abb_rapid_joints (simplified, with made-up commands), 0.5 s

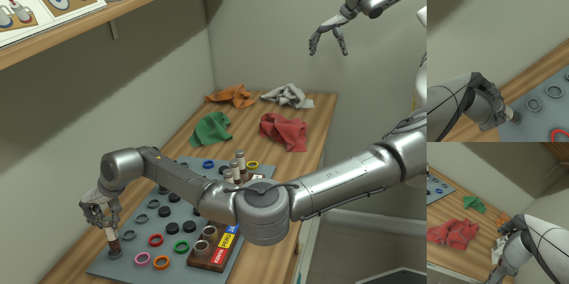R joints 22 138 -15 137 103 -37 48, 471 -398 1102, 0 0 -100, 100 0 0, 104, tips 9 -10 133, 25 112 135, 7 113 135, -11 113 131. L joints 61 67 -49 69 68 -61 25, 787 547 928, 0 0 -100, -99 -14 0, 21, tips 15 -32 134, 26 -70 135, 6 -69 134, -11 -44 65. Torso joints 621. Base. Camera 64 1085 1602, 48 -73 -49, -86 -49 -12
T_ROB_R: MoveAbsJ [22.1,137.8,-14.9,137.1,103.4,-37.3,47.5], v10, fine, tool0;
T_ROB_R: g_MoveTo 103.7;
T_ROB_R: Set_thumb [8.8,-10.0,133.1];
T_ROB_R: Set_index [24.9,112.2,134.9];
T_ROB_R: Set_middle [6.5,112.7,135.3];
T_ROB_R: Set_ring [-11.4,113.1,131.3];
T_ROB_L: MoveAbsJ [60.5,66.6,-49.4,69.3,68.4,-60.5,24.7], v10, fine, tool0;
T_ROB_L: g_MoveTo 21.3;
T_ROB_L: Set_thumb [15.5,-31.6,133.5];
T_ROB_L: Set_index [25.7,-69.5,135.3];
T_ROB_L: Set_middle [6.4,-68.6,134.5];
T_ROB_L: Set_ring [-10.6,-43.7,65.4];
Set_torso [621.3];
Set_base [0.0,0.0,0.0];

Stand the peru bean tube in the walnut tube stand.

T_ROB_R: MoveAbsJ [22.0,137.8,-14.8,137.1,103.4,-37.3,47.6], v10, fine, tool0;
T_ROB_L: MoveAbsJ [54.1,80.2,-46.8,98.8,66.8,-65.1,43.1], v300, fine, tool0;
T_ROB_L: g_MoveTo 6.7;
T_ROB_L: Set_thumb [16.5,-50.0,128.0];
T_ROB_L: Set_index [24.2,-59.1,132.4];
T_ROB_L: Set_middle [6.7,-59.7,131.9];
T_ROB_L: Set_ring [-10.6,-44.8,61.4];
Set_base [-0.1,0.1,0.0];
